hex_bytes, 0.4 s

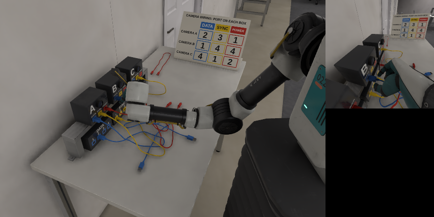R -158 590 817, -57 78 28, 42 -2 91, 11, tips 15 28 124, 15 66 126, 6 43 71, -10 40 65, -22 39 57. Base. Camera 722, 0 62 79, 100 -1 0

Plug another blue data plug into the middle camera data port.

7E08017E8800800800E0E8008008008008008008077FD82080080280E7FD801815800800800
